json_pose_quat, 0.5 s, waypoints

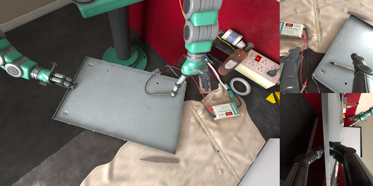R 552 -483 767, 62 70 -34, 22 26 94, 0, tips 0 -10 145, 12 7 146, -12 7 146. L 867 -26 870, 47 -11 -88, -22 -98 1, 126, tips 0 75 145, 12 -74 147, -12 -74 147. Camera 978 -338 1395, -34 20 -92, 46 89 2
{"right": {"position": [0.552, -0.483, 0.767], "rotation": [0.206, 0.287, 0.767, 0.536], "gripper": 0.000, "thumb": [0.000, -0.010, 0.145], "index": [0.012, 0.007, 0.146], "middle": [-0.012, 0.007, 0.146]}, "left": {"position": [0.867, -0.026, 0.870], "rotation": [0.032, 0.963, -0.106, 0.246], "gripper": 0.126, "thumb": [0.000, 0.075, 0.145], "index": [0.012, -0.074, 0.147], "middle": [-0.012, -0.074, 0.147]}}

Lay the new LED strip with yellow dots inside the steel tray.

{"right": {"position": [0.540, -0.498, 0.767], "rotation": [0.206, 0.287, 0.767, 0.535], "thumb": [0.000, 0.004, 0.138], "index": [0.012, -0.001, 0.143], "middle": [-0.012, -0.006, 0.141]}, "left": {"position": [0.906, -0.046, 0.848], "rotation": [0.072, 0.920, -0.110, 0.369]}}
